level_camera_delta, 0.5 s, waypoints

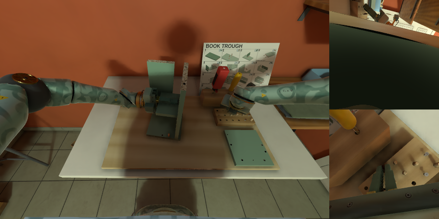R 335 486 414, 26 85 46, 86 1 -51, 6. L 40 375 345, 99 0 -16, -1 -100 -1, 15. Base. Head 0 50. Camera 555, 0 77 64, 100 0 0

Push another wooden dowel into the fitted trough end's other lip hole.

R460453478500500500494 L500500500502500499486 B500500500
